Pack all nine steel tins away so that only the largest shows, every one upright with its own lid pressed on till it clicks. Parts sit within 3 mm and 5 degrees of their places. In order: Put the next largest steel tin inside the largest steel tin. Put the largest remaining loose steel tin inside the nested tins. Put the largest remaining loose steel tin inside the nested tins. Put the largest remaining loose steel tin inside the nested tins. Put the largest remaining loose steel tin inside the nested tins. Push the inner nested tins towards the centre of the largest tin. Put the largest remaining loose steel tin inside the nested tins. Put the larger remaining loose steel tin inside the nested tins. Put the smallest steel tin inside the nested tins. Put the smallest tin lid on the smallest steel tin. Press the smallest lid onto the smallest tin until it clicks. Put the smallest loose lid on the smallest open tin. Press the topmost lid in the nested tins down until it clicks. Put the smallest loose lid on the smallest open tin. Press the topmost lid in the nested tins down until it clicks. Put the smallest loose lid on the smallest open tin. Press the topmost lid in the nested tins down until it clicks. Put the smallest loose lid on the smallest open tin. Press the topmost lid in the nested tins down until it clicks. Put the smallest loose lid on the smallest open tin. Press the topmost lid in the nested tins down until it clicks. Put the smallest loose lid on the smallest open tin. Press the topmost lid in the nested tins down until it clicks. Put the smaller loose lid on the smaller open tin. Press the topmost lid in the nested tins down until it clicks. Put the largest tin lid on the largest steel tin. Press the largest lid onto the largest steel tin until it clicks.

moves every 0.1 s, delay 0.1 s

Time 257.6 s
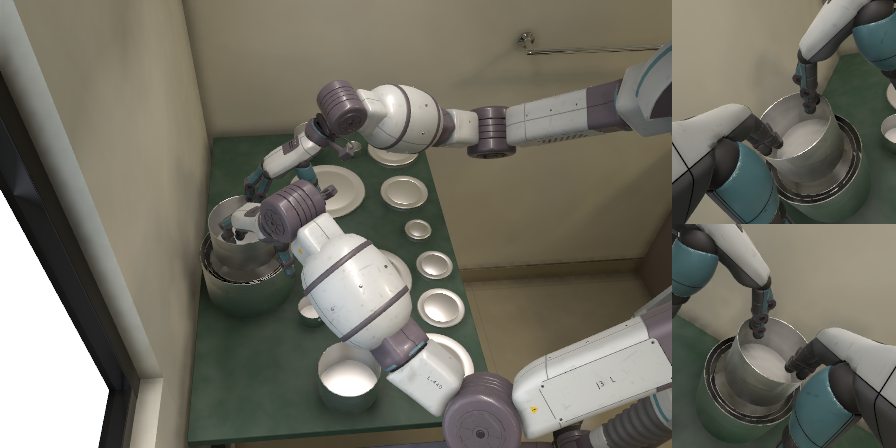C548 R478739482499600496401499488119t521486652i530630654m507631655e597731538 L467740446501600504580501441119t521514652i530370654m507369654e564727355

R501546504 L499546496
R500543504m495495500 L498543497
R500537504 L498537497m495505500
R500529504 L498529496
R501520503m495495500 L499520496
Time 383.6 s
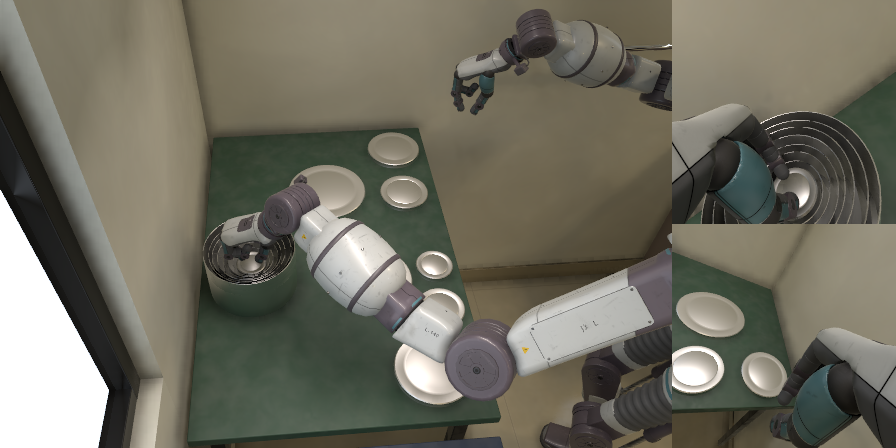C548 R589737573500600500409500541004t521541653i524575655m508554593e717726583 L456766467502599513600499491011t522464653i523420653m508446592e569733385

L500513500
L500513499
L500521499t500501500
L500527499500500500500e504506498
L500528499t500501500
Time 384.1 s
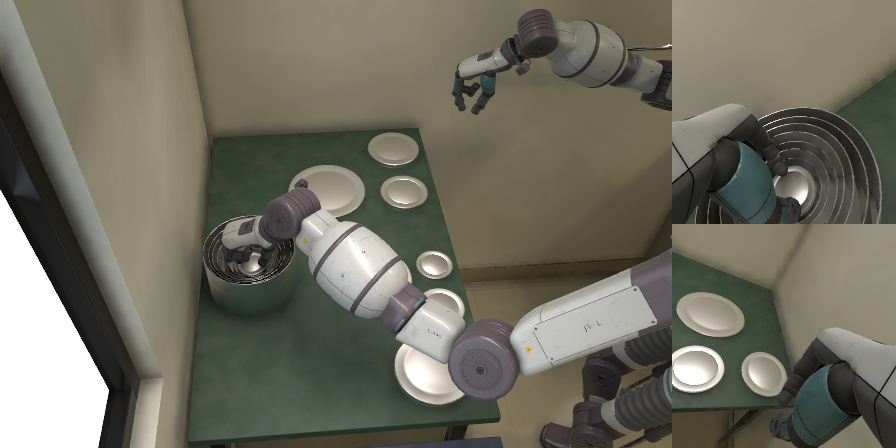C548 R590737572500600500409500541004t521541653i524575655m508554593e717726583 L456768467501599513600500491018t522468653i523416655m509446593e570734386

L499526499i500498500
L499518500t500502500
L499509500
L499500500m500500499
L499493500t500501501m500500498
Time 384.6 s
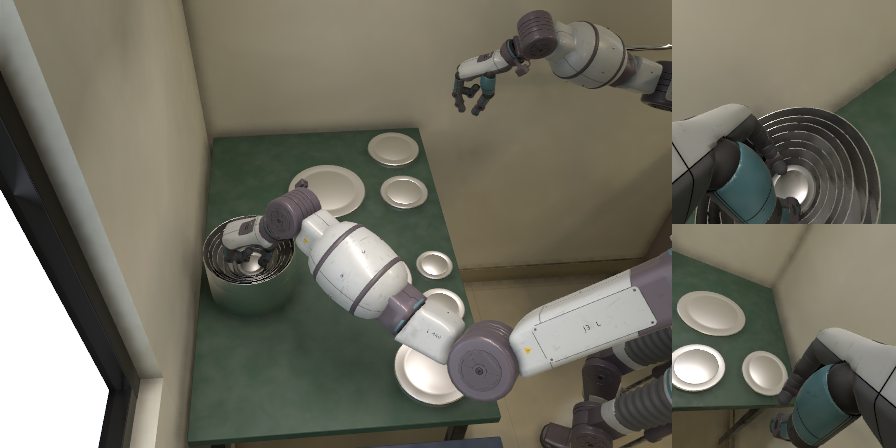C548 R589738572500600500409500541004t521541653i524575655m508554593e717727583 L456768467501599513600500491018t522468652i523415654m509445593e570734385

L499491500
hold
Li500501500m500500499
Lm500500502
hold
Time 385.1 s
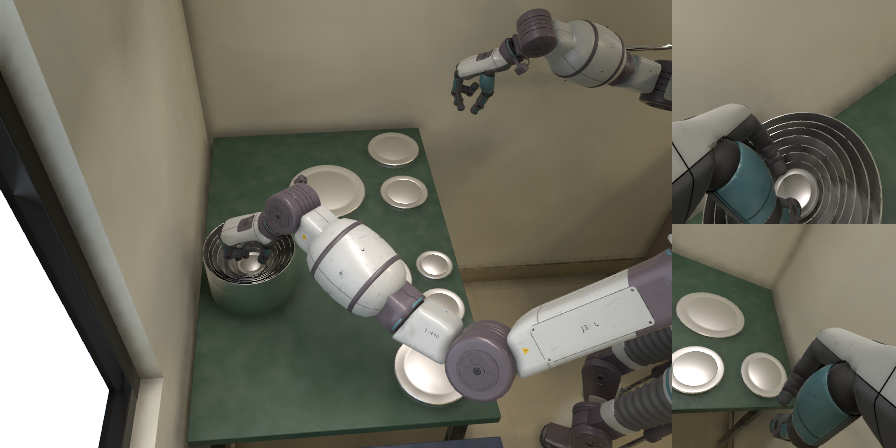C548 R589737573500600500409500541004t521541653i524575655m508554593e717726583 L456766467501599513600500491019t522469653i523415655m509445591e569733385

hold
L500502501
hold
hold
hold
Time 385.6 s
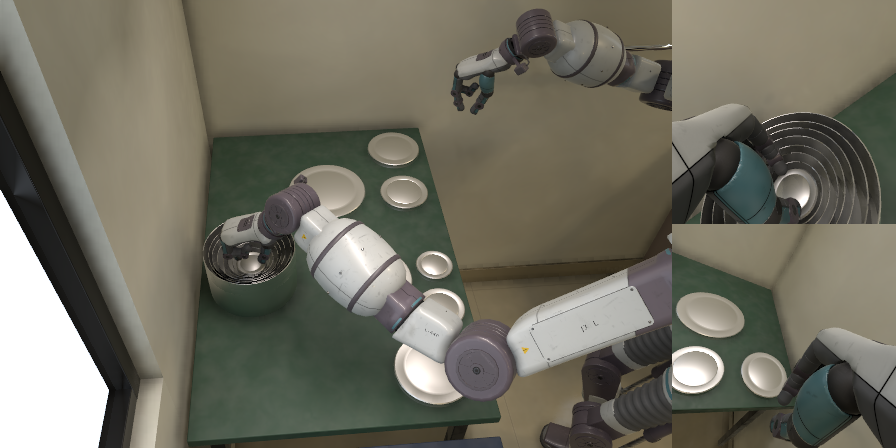C548 R589737573500600500409500541004t521541653i524575655m508554593e717726583 L456766467501599513600500491019t522469653i523415655m509445593e569733385

hold
L500494499t500504500i499496500
L501485499t500508500i499493500
L501471500t500510500i499490500
L504463501500501500500t500511500i499489500
L516465502500504500500t500511500i500489500
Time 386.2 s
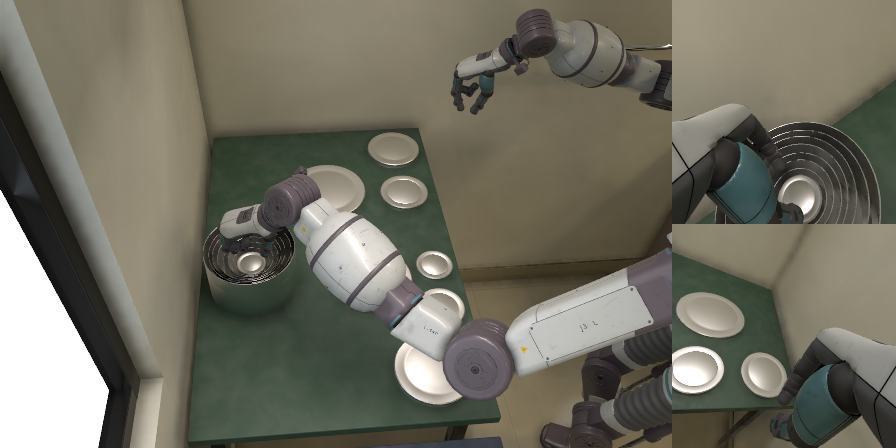C548 R589737573500600500409500541004t521541653i524575655m508554593e717726583 L456758467501599513600500491032t522477653i522406655m509445593e568732385

L531475504499507500500t500511500i500489500
L545489505499510499500t500510500i500491500e510510478
L553495506499513499500
L558503507500514499500
L559507507500514499500
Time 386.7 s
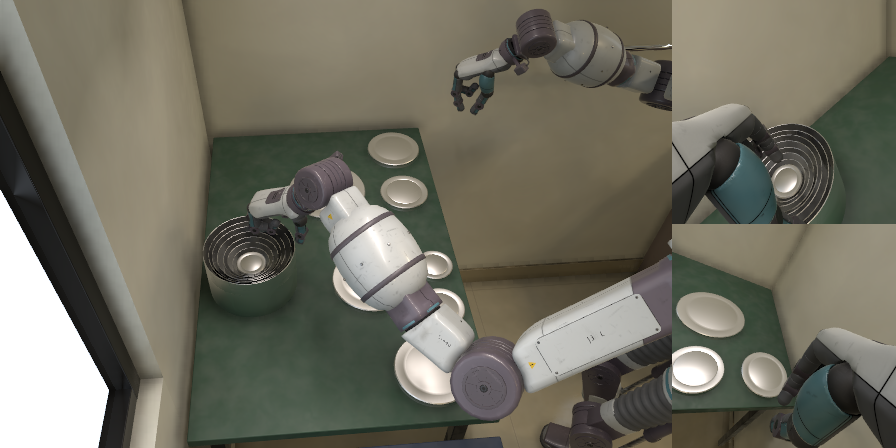C548 R589737573500600500409500541004t521541653i524575655m508554593e717726583 L476748469502599512597501475053t522492653i521392655m509445593e570734377

L559509508500514499500
L559510508499514499500
L558510507500514499500
L558510507500514499500
L558510507500514498500
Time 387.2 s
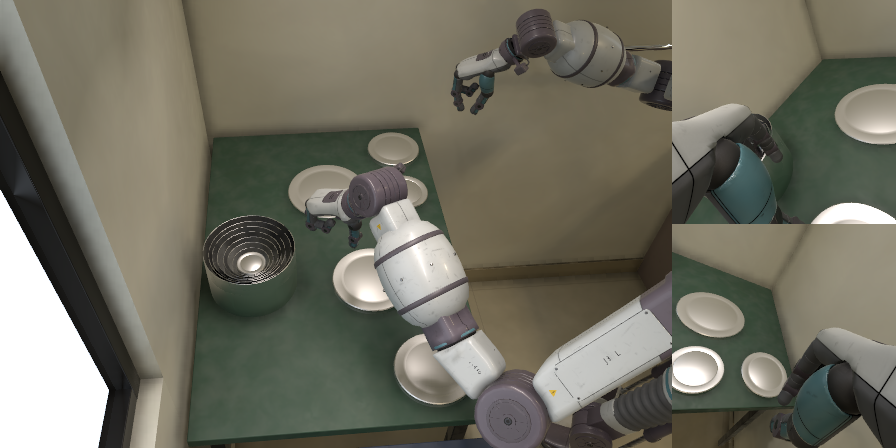C548 R589737573500600500409500541004t521541653i524575655m508554593e717726583 L505752473504599511588501453054t522492653i521392655m509445593e581742366

L559510508500515498500e515507482
L559510508500515498500
L558510507500514499500
L558511507500514499500
L558512507501514499500
